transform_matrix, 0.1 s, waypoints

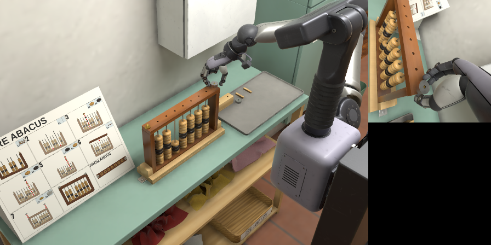R 489 -128 226, -1 0 -100, 76 65 -1, 29, tips 12 19 104, 20 60 105, 5 61 106, -8 34 55. Base. Camera -277 762 1086, 54 -52 -66, -70 -71 0
matrix: -0.650 0.760 -0.007 0.489 0.760 0.650 -0.002 -0.128 0.003 -0.006 -1.000 0.226; gripper: 0.029; thumb: 0.012 0.019 0.104; index: 0.020 0.060 0.105; middle: 0.005 0.061 0.106; ring: -0.008 0.034 0.055
base: 0.000 0.000 0.000

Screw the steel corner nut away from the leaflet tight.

matrix: -0.943 0.333 -0.005 0.490 0.333 0.943 -0.004 -0.130 0.004 -0.006 -1.000 0.226; gripper: 0.028; thumb: 0.013 0.019 0.104
